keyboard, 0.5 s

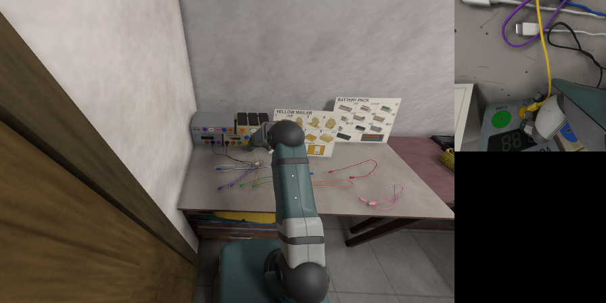R 187 717 738, 43 37 82, -61 79 -4, 0, tips 19 36 105, 19 55 106, 7 44 63. Base. Camera 757, 0 73 68, 100 0 0

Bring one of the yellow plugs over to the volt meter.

> d1 w7 index 1 -1 0 middle 0 1 -1
